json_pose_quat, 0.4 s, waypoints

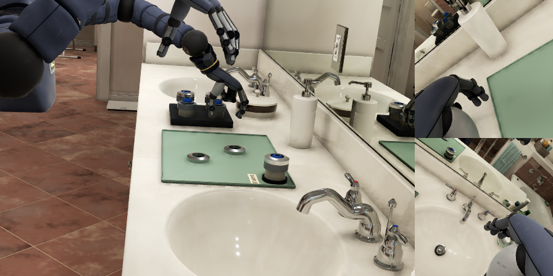R 391 -420 335, 0 0 -100, 98 -20 0, 96, tips 15 -12 123, 21 106 124, 4 106 125, -13 107 122, -28 104 102. L 603 176 71, 0 0 -100, -100 -3 0, 60, tips 15 -9 124, 24 -84 125, 6 -84 125, -10 -40 66, -21 -39 59. Base. Camera 202 -1426 497, 21 93 -29, 98 -19 8
{"right": {"position": [0.391, -0.420, 0.335], "rotation": [0.002, -0.774, -0.634, 0.002], "gripper": 0.096, "thumb": [0.015, -0.012, 0.123], "index": [0.021, 0.106, 0.124], "middle": [0.004, 0.106, 0.125], "ring": [-0.013, 0.107, 0.122], "little": [-0.028, 0.104, 0.102]}, "left": {"position": [0.603, 0.176, 0.071], "rotation": [0.002, -0.716, 0.698, 0.001], "gripper": 0.060, "thumb": [0.015, -0.009, 0.124], "index": [0.024, -0.084, 0.125], "middle": [0.006, -0.084, 0.125], "ring": [-0.010, -0.040, 0.066], "little": [-0.021, -0.039, 0.059]}, "base": [0.000, 0.000, 0.000]}

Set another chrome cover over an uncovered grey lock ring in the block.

{"right": {"rotation": [0.002, -0.774, -0.634, 0.001]}, "left": {"position": [0.597, 0.027, 0.038], "rotation": [0.000, -0.673, 0.740, 0.002], "ring": [-0.010, -0.040, 0.065], "little": [-0.021, -0.040, 0.059]}}
